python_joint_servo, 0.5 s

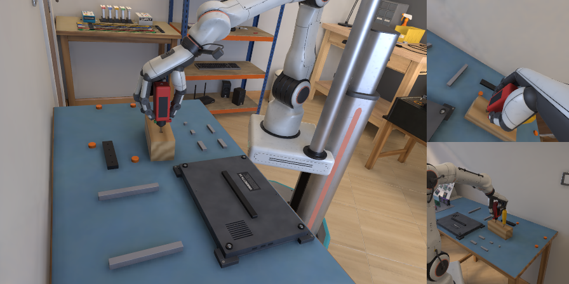R joints -43 -2 112 -30 42 22, 484 371 940, 0 2 -100, 92 39 1, 37, tips 20 35 176, 34 93 178, 9 94 178, -15 61 79, -31 59 72. Torso joints 356. Base. Camera 294 1148 1345, 3 -85 -52, -99 -11 13
arm.servo_j([-0.755, -0.038, 1.952, -0.522, 0.726, 0.381])
arm.gripper.move(0.037)
arm.move_thumb(0.020, 0.035, 0.176)
arm.move_index(0.034, 0.093, 0.178)
arm.move_middle(0.009, 0.094, 0.178)
arm.move_ring(-0.015, 0.061, 0.079)
arm.move_little(-0.031, 0.059, 0.072)
torso.move(0.356)
base.move(0.000, 0.000, 0.000)

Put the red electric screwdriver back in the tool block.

arm.servo_j([-0.753, -0.038, 1.951, -0.518, 0.727, 0.376])
arm.gripper.move(0.051)
arm.move_thumb(0.021, 0.027, 0.176)
arm.move_index(0.033, 0.103, 0.178)
arm.move_middle(0.009, 0.105, 0.178)
arm.move_ring(-0.015, 0.061, 0.083)
arm.move_little(-0.031, 0.058, 0.074)
